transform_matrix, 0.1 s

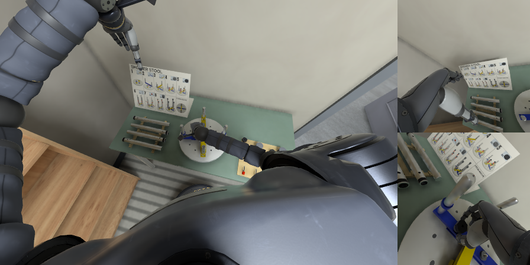R 480 -129 73, 0 0 -100, 100 -10 0, 21, tips 12 21 124, 19 69 126, 7 44 70, -10 41 63, -22 40 57. L 603 25 539, 0 0 -100, -100 0 0, 96, tips 15 12 123, 21 -106 124, 4 -106 125, -13 -107 122, -28 -104 102. Base. Head -20 62. Camera 111 -22 819, 44 -16 -88, -34 -94 0
right matrix: 0.098 0.995 0.001 0.480 0.995 -0.098 0.001 -0.129 0.001 0.000 -1.000 0.073; gripper: 0.021; thumb: 0.012 0.021 0.124; index: 0.019 0.069 0.126; middle: 0.007 0.044 0.070; ring: -0.010 0.041 0.063; little: -0.022 0.040 0.057
left matrix: 0.001 -1.000 -0.001 0.603 -1.000 -0.001 0.000 0.025 0.000 0.001 -1.000 0.539; gripper: 0.096; thumb: 0.015 0.012 0.123; index: 0.021 -0.106 0.124; middle: 0.004 -0.106 0.125; ring: -0.013 -0.107 0.122; little: -0.028 -0.104 0.102
base: 0.000 0.000 0.000
head: -0.348 1.082

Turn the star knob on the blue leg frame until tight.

right matrix: 0.099 0.995 0.000 0.479 0.995 -0.099 0.001 -0.130 0.001 0.000 -1.000 0.073; gripper: 0.010; thumb: -0.004 0.030 0.124; index: 0.034 0.061 0.126; middle: 0.007 0.044 0.069; little: -0.021 0.040 0.057
left matrix: 0.001 -1.000 0.000 0.603 -1.000 -0.001 0.000 0.024 0.000 0.000 -1.000 0.539
head: -0.345 1.081
